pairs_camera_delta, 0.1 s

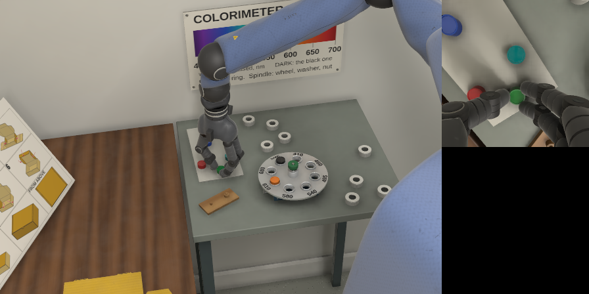R -2 51 1813, 5 77 64, 88 26 -38, 13, tips 0 -19 177, 15 16 178, -15 16 178. Camera 1226, -5 -77 -64

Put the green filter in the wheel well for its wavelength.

position x=+2 y=-7 z=-9 rotation rx=-0.1 ry=+0.1 rz=-0.1 grip=-12 thumb thumb_x=+0 thumb_y=+8 thumb_z=-3 index index_x=+0 index_y=-4 index_z=-1 middle middle_x=+0 middle_y=-6 middle_z=-2
